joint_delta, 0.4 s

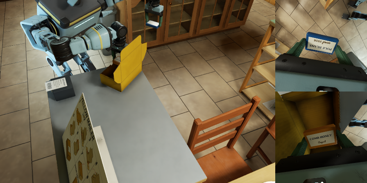R joints 130 20 -93 94 -78 91 -21, 494 -51 120, -1 -1 -100, -100 -7 1, 84. L joints 138 56 -90 102 105 -104 -39, 483 313 201, 1 0 -100, -100 -6 -1, 90. Torso joints 400. Base. Camera 1200 -835 946, -41 56 -72, 81 59 -1

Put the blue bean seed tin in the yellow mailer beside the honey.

R492507495504492494495497 L500500500500500500500496 B500500500
